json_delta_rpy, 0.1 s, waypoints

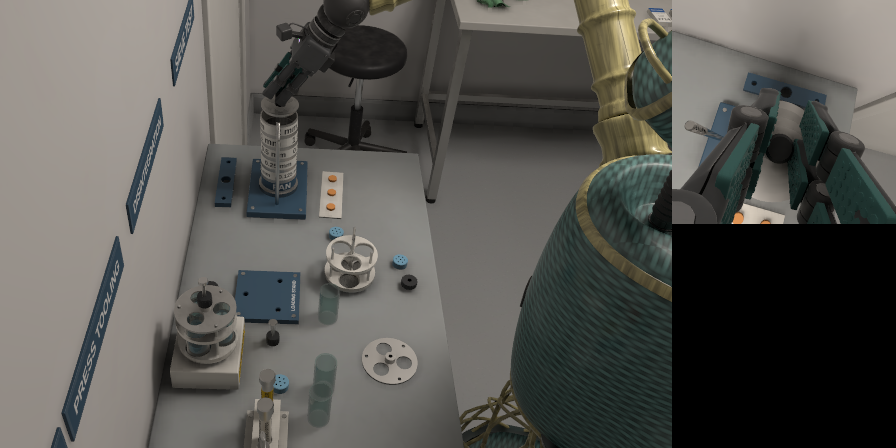R 796 -149 1069, 48 25 -84, 45 -89 0, 19. Camera 187 951 1868, 28 -68 -68, -90 -44 7

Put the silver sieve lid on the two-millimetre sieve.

{"arm": {"position": {"x": -0.4, "y": 0.9, "z": -14.9}, "rotation": {"roll": 0.2, "pitch": 0.1, "yaw": -0.2}, "grip": 0.00}}
